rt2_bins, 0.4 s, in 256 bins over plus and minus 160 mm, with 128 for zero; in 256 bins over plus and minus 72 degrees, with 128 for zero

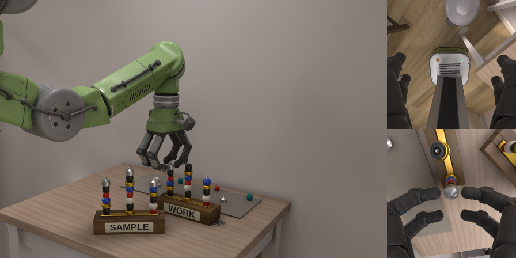R 322 -496 921, 0 0 -100, -58 81 0, 25, tips 18 -21 131, 18 20 130, -18 20 131, -18 -20 130. L 459 -10 987, 0 0 -100, 0 -100 0, 126, tips 18 74 147, 18 -74 147, -18 -74 147, -18 74 147. Base. Camera -658 -377 1253, 96 -18 -23, -18 -98 3

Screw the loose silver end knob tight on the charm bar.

0 118 133 128 128 128 209 213 128 131 128 128 125 128 128 125 128 128 130 128 128 128 128 128 128 128 0 128 128 128 128 128 128 128 128 128 128 128 128 128 128 128
